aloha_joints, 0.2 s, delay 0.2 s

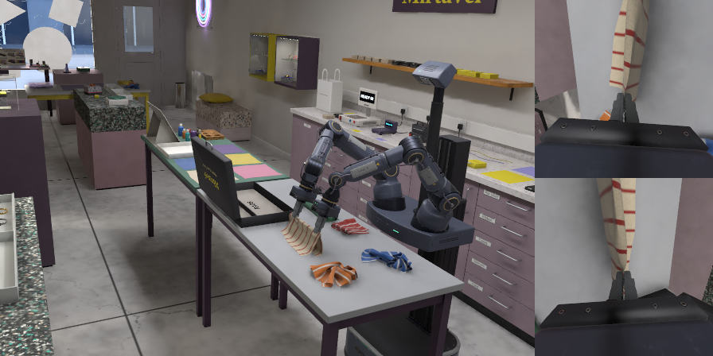R joints 8 52 38 82 -69 57 -38, 616 -101 943, 36 0 -93, 93 0 36, 2. L joints -9 47 11 81 -48 46 -46, 618 87 944, 36 0 -93, -93 0 -36, 2. Torso joints 517. Base. Camera 1677 1731 1774, -43 -85 -30, -90 44 4
[-0.158, 0.828, 0.198, 1.405, -0.831, 0.809, -0.808, 0.02, 0.143, 0.903, 0.660, 1.431, -1.199, 1.000, -0.656, 0.02, 0.517, 0.000, 0.000, 0.000]

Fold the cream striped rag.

[-0.259, 0.773, 0.041, 1.653, -1.031, 0.550, -0.518, 0.00, 0.136, 0.837, 0.568, 1.674, -1.408, 0.809, -0.372, 0.04, 0.518, 0.000, 0.000, 0.000]
